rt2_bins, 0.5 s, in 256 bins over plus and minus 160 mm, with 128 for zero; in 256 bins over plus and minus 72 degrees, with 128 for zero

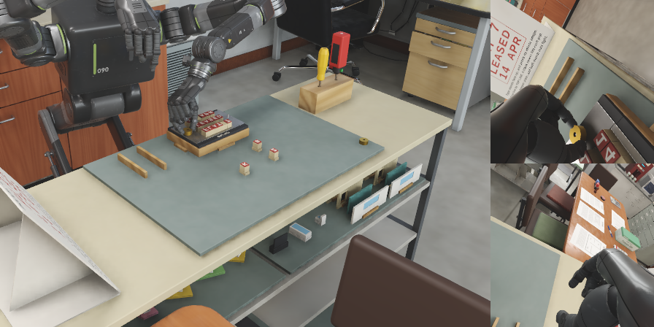R 608 -103 323, 0 0 -100, 100 0 0, 21, tips 15 22 124, 15 72 126, 6 43 74, -10 40 66, -22 39 60. L 501 50 65, 34 3 -94, -7 100 0, 9, tips 16 -30 124, 15 -64 125, 7 -45 62, -10 -42 57, -22 -42 51. Base. Camera 1717 -582 793, -71 48 -52, 54 84 4

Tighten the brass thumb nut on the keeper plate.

0 128 129 128 128 128 128 197 128 128 128 128 128 128 128 128 128 128 128 128 128 128 128 128 129 127 128 128 46 255 128 128 128 128 128 128 128 128 128 128 127 127 128 128 128 128 128 128
